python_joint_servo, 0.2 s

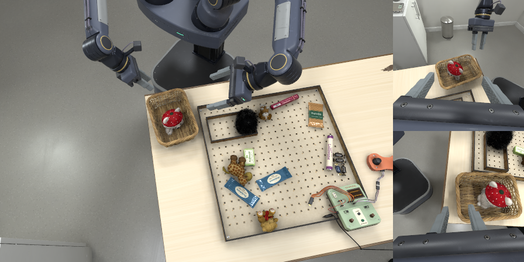R joints -24 65 13 52 3 74 66, 508 168 138, -29 45 -85, 59 78 21, 39. L joints 67 26 41 71 18 82 -98, 477 421 269, 37 -69 -62, -88 -47 0, 96. Torso joints 427. Camera 861 640 993, -32 -24 -92, -57 82 -2
right.servo_j([-0.417, 1.142, 0.227, 0.904, 0.054, 1.292, 1.150])
right.gripper.move(0.039)
left.servo_j([1.167, 0.456, 0.712, 1.235, 0.311, 1.438, -1.706])
left.gripper.move(0.096)
torso.move(0.427)

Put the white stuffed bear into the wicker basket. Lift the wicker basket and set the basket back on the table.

right.servo_j([-0.416, 1.122, 0.226, 0.854, 0.057, 1.366, 1.156])
